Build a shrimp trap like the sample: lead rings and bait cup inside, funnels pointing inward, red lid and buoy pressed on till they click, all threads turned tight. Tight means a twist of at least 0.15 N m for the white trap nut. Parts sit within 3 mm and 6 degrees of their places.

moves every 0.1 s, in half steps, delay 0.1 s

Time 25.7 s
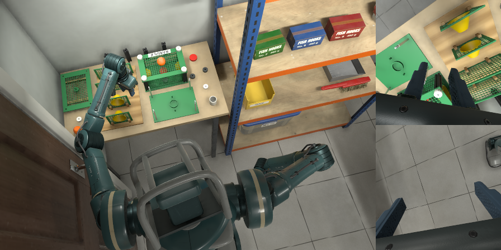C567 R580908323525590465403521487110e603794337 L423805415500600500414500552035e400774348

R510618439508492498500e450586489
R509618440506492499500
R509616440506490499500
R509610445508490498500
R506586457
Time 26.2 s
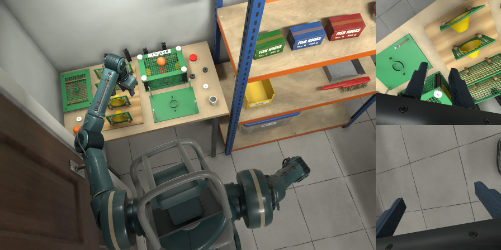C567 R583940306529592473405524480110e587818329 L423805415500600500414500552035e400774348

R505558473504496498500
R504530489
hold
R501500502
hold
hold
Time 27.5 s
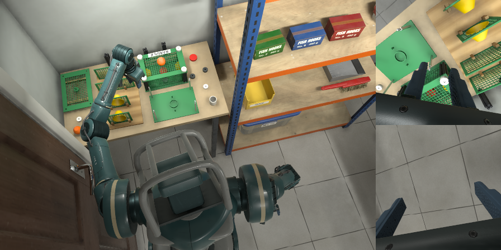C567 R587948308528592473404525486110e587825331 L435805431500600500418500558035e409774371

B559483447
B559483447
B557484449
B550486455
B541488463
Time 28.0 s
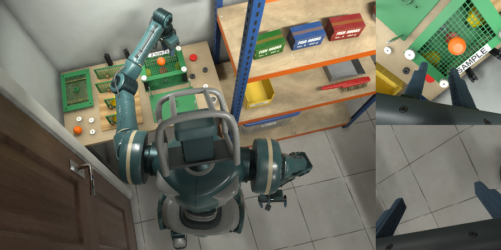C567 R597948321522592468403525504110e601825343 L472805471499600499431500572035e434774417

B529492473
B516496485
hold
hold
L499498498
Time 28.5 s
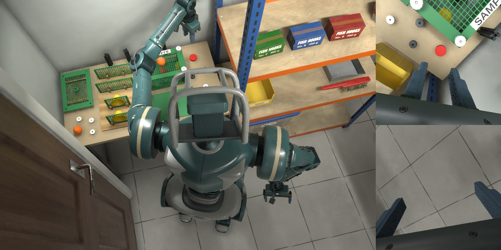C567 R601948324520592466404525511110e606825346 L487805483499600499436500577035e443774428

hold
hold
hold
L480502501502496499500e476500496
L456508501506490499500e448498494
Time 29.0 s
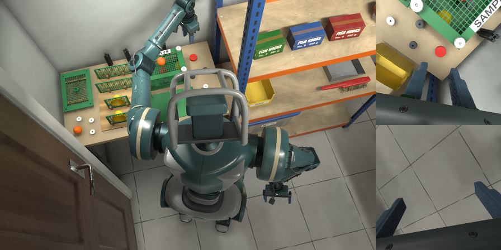C567 R601948324520592466404525511110e606825346 L486805483499600500436500577035e441774428

L426514503511484499500e414496484
L405518502513480498500
L392518502513476496500
L388520504513474496500
L386520504515474495500
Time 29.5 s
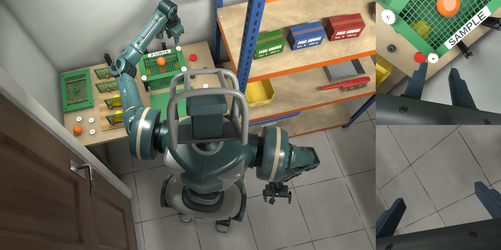C567 R601948324520592466404525511110e606825346 L463809484500599511423493564035e417777420

L386520504514476493500
L386518504514476493500
L388518504514476493500e427500442
L388520504514476493500e436502442
L387520502514476493500
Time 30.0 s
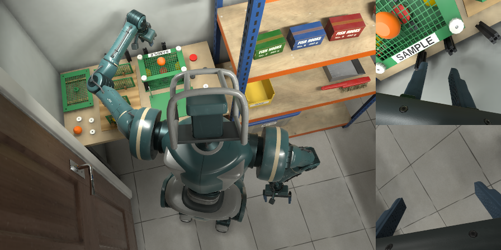C567 R601948324520592466404525511110e606825346 L432814485502597525410491544035e396779405

L386520504513476491500
L386518504513476491500
L388518504515476490500
L390518503514478488500
L394518503513480489500
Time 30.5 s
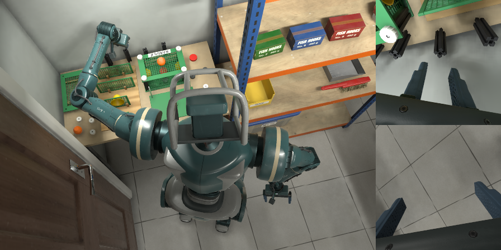C567 R601948324520592466404525511110e606825346 L402819485504592538403495522035e385778390

L408520503511482490500
L443528501508488494500
L476532501504494498500
L496522500
L500510500
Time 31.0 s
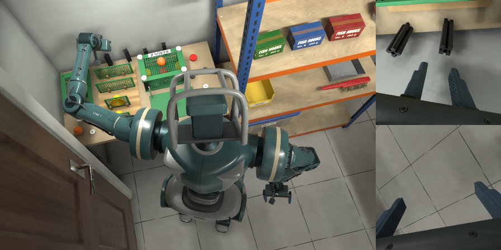C567 R601948324520592466404525511110e606825346 L385826486504589545401500510035e382778386

L500502500
hold
L500502500
L497516495
L493530490500498500500
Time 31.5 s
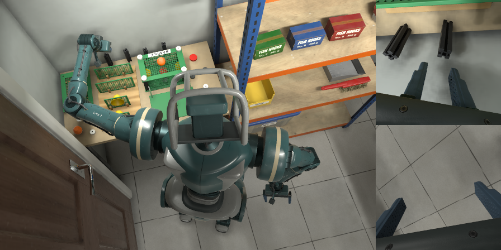C567 R601948324520592466404525511110e606825346 L385828485504589545401499510035e382778386

L493536490
L496534495
L497532499
L499530498500500500481
L502516499
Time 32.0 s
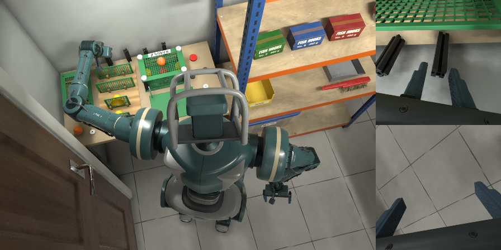C567 R601948324520592466404525511110e606825346 L384837484504589545400500510030e382780385

hold
L500500500
L500496500500500500490
L500478500500500500490
L500454500500500500490
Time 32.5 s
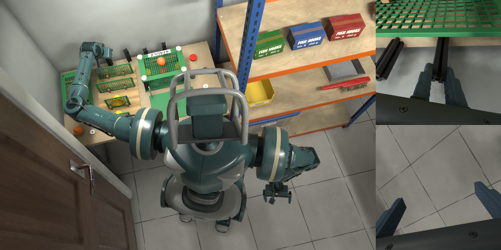C567 R601948324520592466404525511110e606825346 L384837484504589545400500510019e382780385

L500438500
L500430500
L499426498
L501426497498502501500
L506428495497510504500
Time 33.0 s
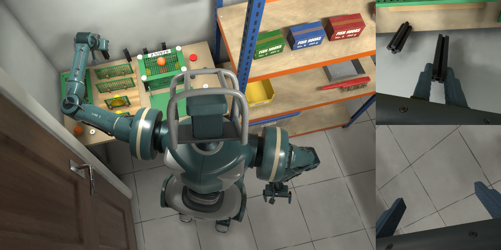C567 R601948324520592466404525511110e606825346 L384817484504589545400499510019e381775385

L515434486494522510500
L530454470488540517500
L543476457482558522500e498484501
L549492449480568523500
L550496447479572521500
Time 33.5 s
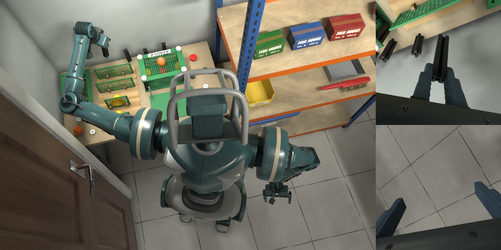C567 R601948324520592466404525511110e606825346 L393807475505595531414488550019e381771385

L551500446480574519500
L551500446480576514500
L552498443479576512500
L554496438479576508500
L556496432479576503500
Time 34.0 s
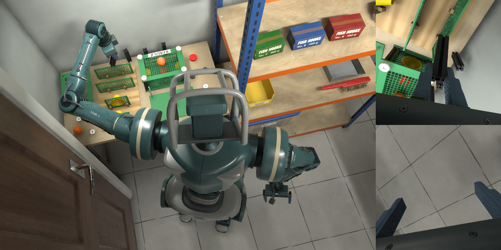C567 R601948324520592466404525511110e606825346 L407806460506599508469494595019e381771386

L557496430480576501500
L559498424481576498500
L561498419481576494500
L562496414481574489500
L563494411482574486500
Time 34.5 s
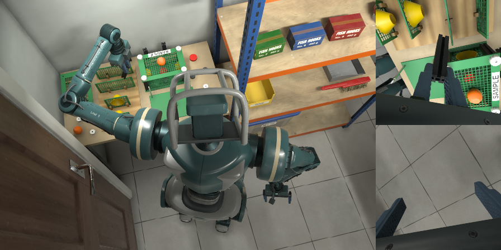C567 R601948324520592466404525511110e606825346 L423805439508599485539510592019e381771385

L566494408480574483500
L567494405480574478500
L569494404481572476500e502502504
L566494408482568473500
L557496421483558475500
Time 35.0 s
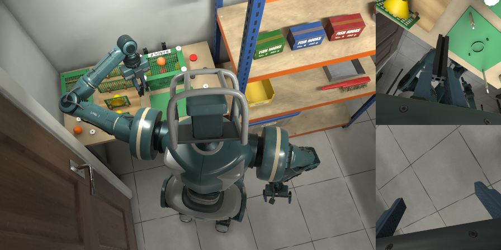C567 R601948324520592466404525511110e606825346 L441803413509593464589509544019e381772386

L545502438487546478500
L528516462493528486500
L513528485496510493500
L504520498
L500508500
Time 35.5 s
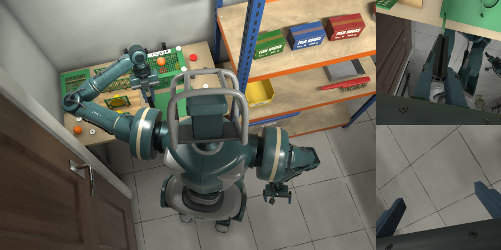C567 R601948324520592466404525511110e606825346 L447807404510589455598500522019e382775387

hold
hold
L501500497500500500506
L502502495
L500506496
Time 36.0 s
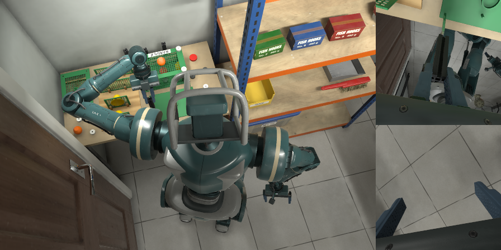C567 R601948324520592466404525511110e606825346 L447807404510589455598500522020e382775386

L499512498498498501500
L500516500
L500518500500500500500
L500518500
L500518500
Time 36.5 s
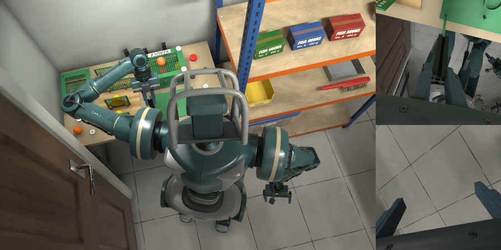C567 R601948324520592466404525511110e606825346 L447812403510589455597501523020e381775385

L500518500
L500518500
hold
hold
L501500502
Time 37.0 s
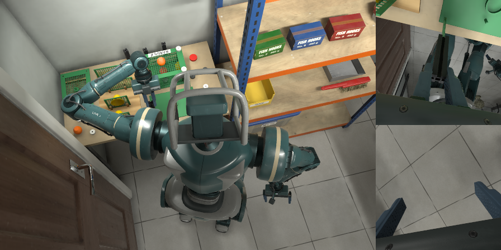C567 R601948324520592466404525511110e606825346 L447815403510589455597501523020e381776385

hold
L500504500
L500518500
L500534500
L501544502
L501552502
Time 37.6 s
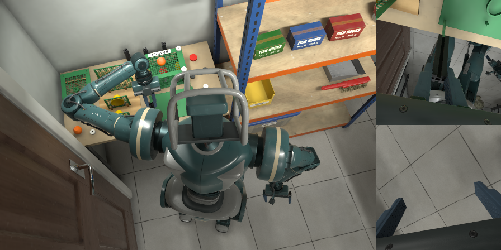C567 R601948324520592466404525511110e606825346 L447820403510589455597501522020e381777384

L501554502
L500550500
L500540500
L500530500
L500524500
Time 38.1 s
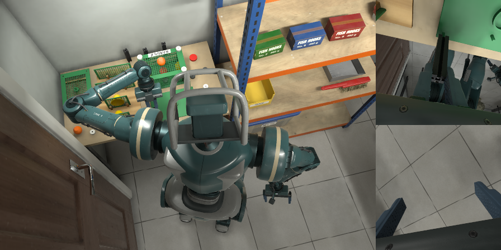C567 R601948324520592466404525511110e606825346 L447833403510589455597501522020e382781383

L500520500
hold
L500502500
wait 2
L500502500500500500511
hold
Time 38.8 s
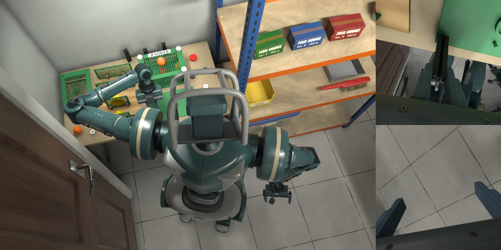C567 R601948324520592466404525511110e606825346 L447836403510589455597501522020e382781383

hold
hold
L500488500
L500468500
L500448500
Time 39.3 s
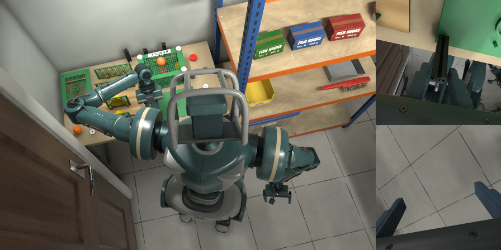C567 R601948324520592466404525511110e606825346 L447834403510589455597501522031e382780383

L498436501501498502500
L494438510501488506504
L488450526503472516500
L481470543508456525500
L475490554510442530500
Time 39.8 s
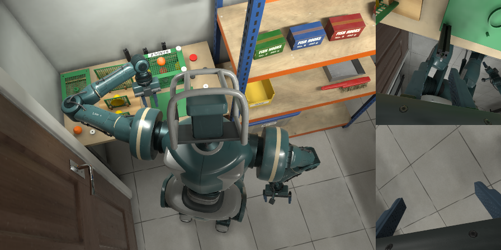C567 R601948324520592466404525511110e606825346 L445820407509591459593508536035e381777385

L472502561511436532500
L471504563513432531500
L471504563515430531500
L471504563516430528500
L471506563517430525500
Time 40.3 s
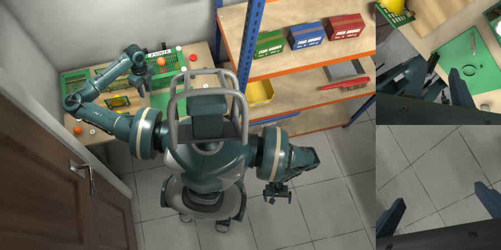C567 R601948324520592466404525511110e606825346 L438820424502596474549522584035e383777387

L471504563519430524500
L472502561520430522500e505496511
L470502561520428519500
L471504563520428514500
L473504562521428512500
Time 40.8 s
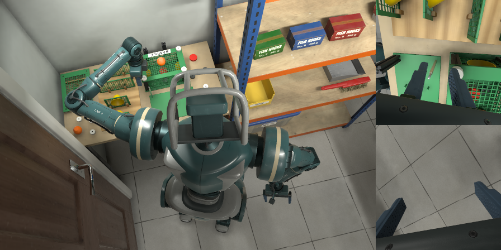C567 R601948324520592466404525511110e606825346 L430821441494599490483509598035e385777390

L471502563525428510500
L471502563527428509500
L471502563525428506500
L471500563526428503500
L471500563528428502500
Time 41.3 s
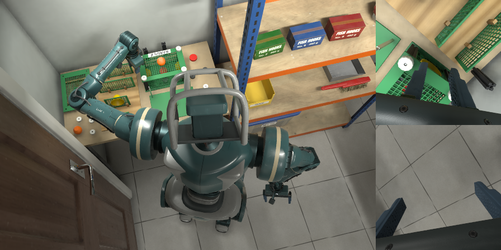C567 R601948324520592466404525511110e606825346 L422821458488599507425486565035e387779393

L473502562529430499500
L473502562531430496500
L471502563532430493500
L471500563531430491500
L471502563532432489500
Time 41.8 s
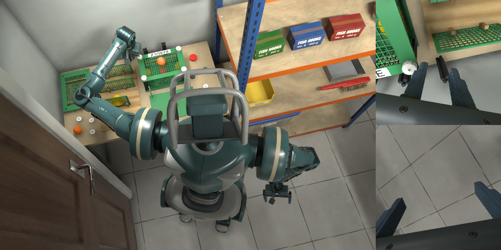C567 R601948324520592466404525511110e606825346 L414822475480595523402480500035e391783397

L472500561534434488500e513508514
L473500558533436486500
L480510545527450487500
L488526526516472492500
L495528509
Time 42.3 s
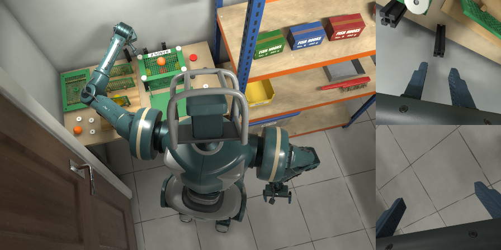C567 R601948324520592466404525511110e606825346 L408823489475590536415497448035e394785400

L499516503502498499500
L500504500
hold
hold
hold
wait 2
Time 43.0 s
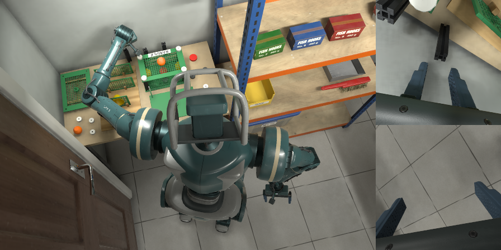C567 R601948324520592466404525511110e606825346 L407827490474589537417499444035e395787400

hold
L499516498
L499532498
L500538500
L501534502
L500532500
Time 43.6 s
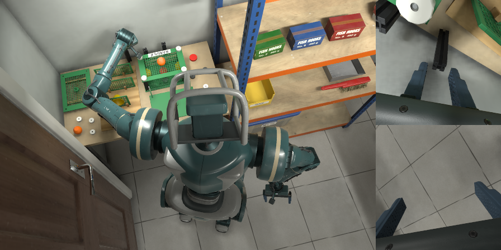C567 R601948324520592466404525511110e606825346 L407834490474589537417500444035e395789399

L500528500501502502481
L500516500
L502506499500500500500
hold
hold
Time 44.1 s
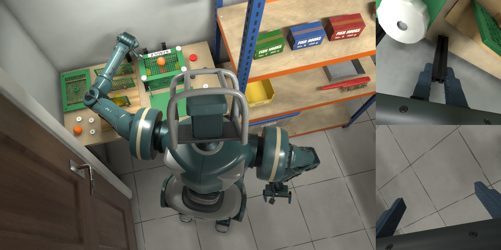C567 R601948324520592466404525511110e606825346 L407837490474589538417499444020e395791399

L500500500
L500496500500500500490
L500478500500500500490
L500456500500500500490
L500440500
L500430500
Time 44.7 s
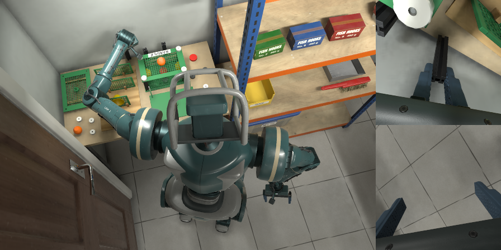C567 R601948324520592466404525511110e606825346 L407829490474589538417499445019e395788399

L500428500
L499428498
L499428498e496468511
L498428501e500470513
L500428500
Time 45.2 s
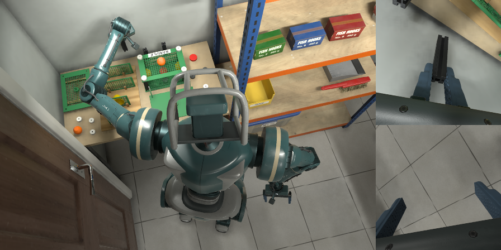C567 R601948324520592466404525511110e606825346 L407810490474589538417499444019e394781402

L502430499
L500428500
L501430497498504501500
L508440489491518504500
L517454480483534511500
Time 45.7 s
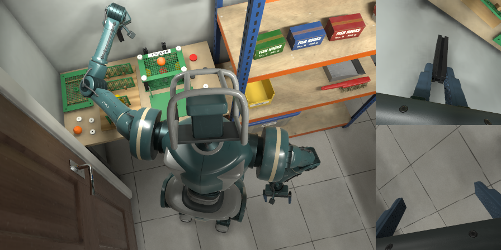C567 R601948324520592466404525511110e606825346 L408791489475590536414497449019e396775406

L527482469476550514500
L533506462470562517500
L533520459469570518500
L535520458469570515500e485482487
L535522458470570512500e482474486
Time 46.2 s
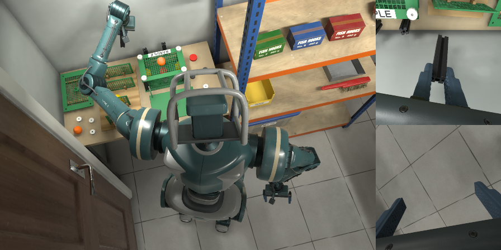C567 R601948324520592466404525511110e606825346 L415791480479594526402478500019e396773406

L533520459471572510500e485478487
L533520459470574508500e493486495
L535518458471572505500e493482495
L534520456472572502500e492486493
L533518457474574502500e492488493
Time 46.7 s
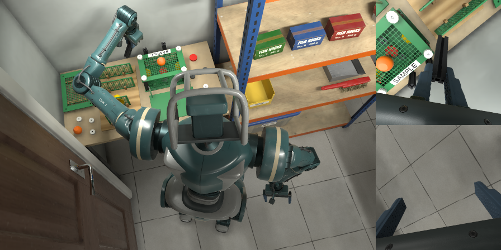C567 R601948324520592466404525511110e606825346 L425797467485598511432482571019e392767403

L533518457475574499500e496492495
L531516458474574497500e500500500
L526514458475574494500e496492497
L524512459475574490500e496490495
L522508458476574487500e496494495
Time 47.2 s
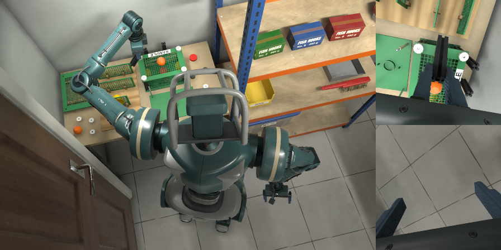C567 R601948324520592466404525511110e606825346 L433801456492600495494504600019e391765402

L519510457475574485500e496496495
L517508458478572482500e496492495
L516504459479572479500e496496495
L511502459477572476500
L508500458478570473500e496500495
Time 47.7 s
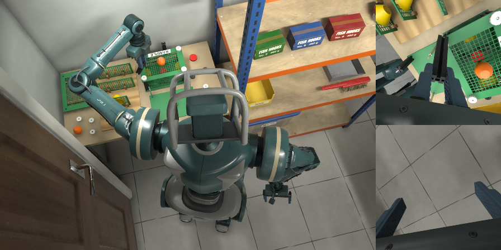C567 R601948324520592466404525511110e606825346 L438803444500597476560519578019e390764401

L508500458481568469500e495496494
L509500460481568467500e495498494
L508502463483564466500
L507506468485554469500
L504518480490532480500
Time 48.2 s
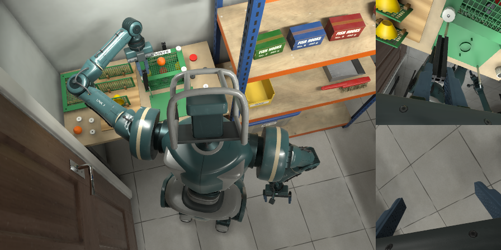C567 R601948324520592466404525511110e606825346 L440804434508590457596504528019e389765399

L503528492496512493500
L501520497
hold
L499500503502500499500
hold
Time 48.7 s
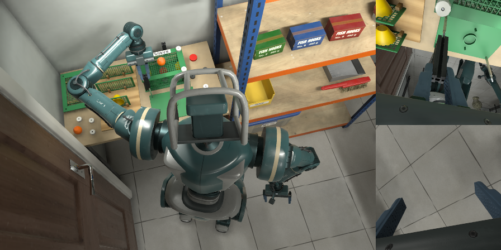C567 R601948324520592466404525511110e606825346 L440807433509589456598501522019e389766399

L500500500
L500500500500500500506
L501506502
L503514501
L503518501
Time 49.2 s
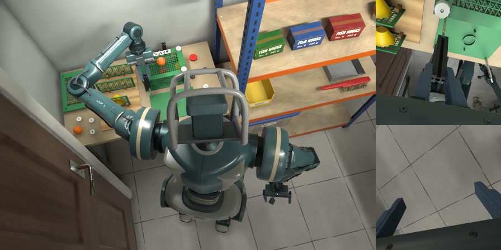C567 R601948324520592466404525511110e606825346 L440809433509589456598501522020e389767399

L500518500
L500518500
L500520500
L500518500
L500516500
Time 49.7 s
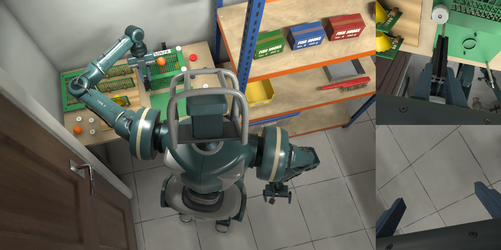C567 R601948324520592466404525511110e606825346 L440814433509589456598501522020e389768399

L500510500
hold
hold
L500516500
L500534500
